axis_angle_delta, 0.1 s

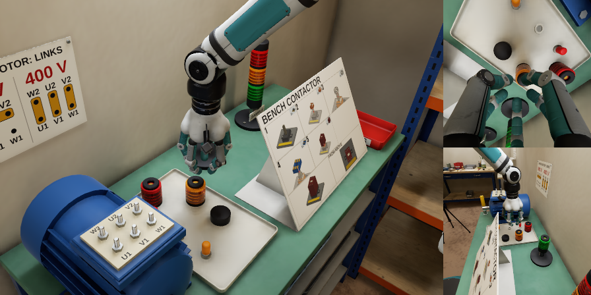R 648 145 147, 1 0 -100, 98 -22 1, 33, tips 0 -24 147, 23 -8 147, 15 20 147, -15 20 146, -24 -8 147. Camera 191 695 737, 48 -64 -61, -78 -62 4

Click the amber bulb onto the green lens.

position: -3.3 3.8 -1.8; rotation: 0.01 0.04 1.00 8.8; gripper: 3.0; thumb: 0.0 0.0 0.0; index: -0.1 0.0 -0.1; middle: -0.1 -0.1 -0.1; ring: 0.1 0.0 0.0; little: 0.1 0.1 -0.1
